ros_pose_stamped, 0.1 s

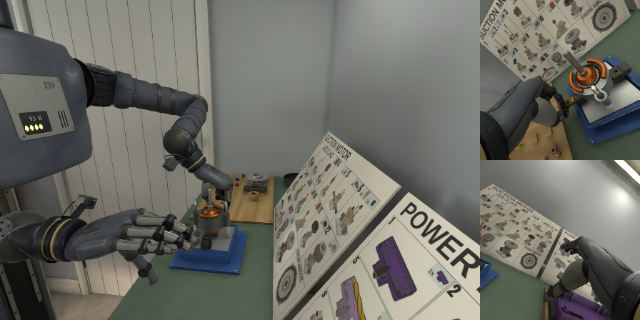R 414 -124 126, 76 11 -64, 65 -3 76, 96, tips 15 -12 123, 21 106 124, 4 106 125, -13 107 122, -28 104 102. L 428 164 53, 1 6 -100, -100 0 -1, 3, tips 19 -33 124, 19 -58 126, 7 -45 62, -10 -43 56, -22 -42 51. Base. Camera 561 -421 372, -12 95 -28, 99 12 -1
right_pose: {position: {x: 0.4136, y: -0.1243, z: 0.1260}, orientation: {x: 0.634, y: 0.647, z: 0.337, w: 0.257}}
right_gripper: {position: 0.0960}
right_thumb: {thumb_x: 0.0150, thumb_y: -0.0121, thumb_z: 0.1231}
right_index: {index_x: 0.0211, index_y: 0.1057, index_z: 0.1242}
right_middle: {middle_x: 0.0040, middle_y: 0.1064, middle_z: 0.1253}
right_ring: {ring_x: -0.0125, ring_y: 0.1067, ring_z: 0.1216}
right_little: {little_x: -0.0282, little_y: 0.1044, little_z: 0.1022}
left_pose: {position: {x: 0.4282, y: 0.1641, z: 0.0533}, orientation: {x: -0.708, y: 0.705, z: 0.017, w: 0.026}}
left_gripper: {position: 0.0034}
left_thumb: {thumb_x: 0.0186, thumb_y: -0.0332, thumb_z: 0.1241}
left_index: {index_x: 0.0190, index_y: -0.0581, index_z: 0.1260}
left_middle: {middle_x: 0.0067, middle_y: -0.0451, middle_z: 0.0624}
left_ring: {ring_x: -0.0099, ring_y: -0.0429, ring_z: 0.0556}
left_little: {little_x: -0.0219, little_y: -0.0421, little_z: 0.0510}
base: {forward: 0.0000, left: 0.0000, turn_left: 0.000}

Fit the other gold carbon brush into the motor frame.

right_thumb: {thumb_x: 0.0149, thumb_y: -0.0120, thumb_z: 0.1231}
right_index: {index_x: 0.0211, index_y: 0.1056, index_z: 0.1243}
right_middle: {middle_x: 0.0039, middle_y: 0.1063, middle_z: 0.1253}
right_ring: {ring_x: -0.0126, ring_y: 0.1067, ring_z: 0.1216}
right_little: {little_x: -0.0282, little_y: 0.1043, little_z: 0.1022}
left_pose: {position: {x: 0.4276, y: 0.1536, z: 0.0542}, orientation: {x: -0.708, y: 0.705, z: 0.016, w: 0.026}}
left_gripper: {position: 0.0000}
left_thumb: {thumb_x: 0.0227, thumb_y: -0.0543, thumb_z: 0.1161}
left_index: {index_x: 0.0197, index_y: -0.0364, index_z: 0.1167}
left_middle: {middle_x: 0.0067, middle_y: -0.0451, middle_z: 0.0623}
left_ring: {ring_x: -0.0100, ring_y: -0.0431, ring_z: 0.0552}
left_little: {little_x: -0.0216, little_y: -0.0422, little_z: 0.0512}
